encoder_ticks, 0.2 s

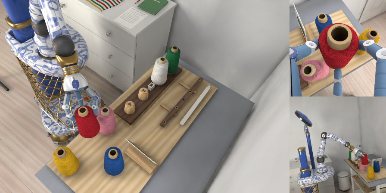R joints -3 12 -24 113 -8 9 135, 596 -207 1058, 67 -33 -66, -68 -62 -38, 77, tips 0 -43 147, 35 25 147, -46 27 147. Torso joints 488. Base. Camera 1001 -424 1794, -32 48 -82, 76 65 8
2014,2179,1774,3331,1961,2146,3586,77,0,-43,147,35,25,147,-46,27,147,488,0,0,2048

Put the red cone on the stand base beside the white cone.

1982,2124,1776,3296,1956,2226,3571,62,0,-33,145,26,12,145,-46,26,147,488,0,0,2048
